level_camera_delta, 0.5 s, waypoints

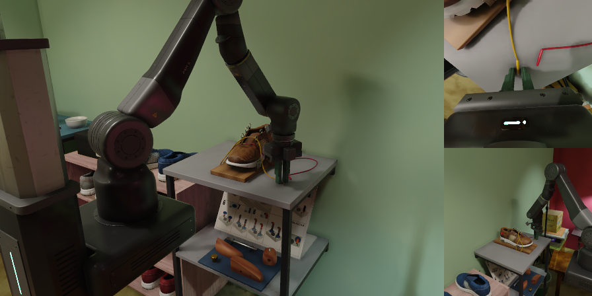R 179 437 988, 0 100 0, 91 0 42, 15. Base. Camera 1253, -1 32 95, 100 3 0

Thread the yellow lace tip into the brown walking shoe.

R487489527500500500504 B500500500
